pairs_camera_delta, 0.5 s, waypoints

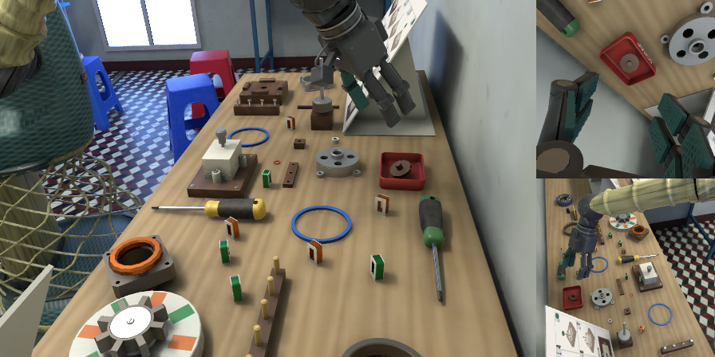R 183 -122 708, 53 60 60, -41 -44 80, 70. Camera 423, -8 -86 -51

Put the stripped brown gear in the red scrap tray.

position x=-6 y=-10 z=-9 rotation rx=+0.1 ry=-0.1 rz=+0.1
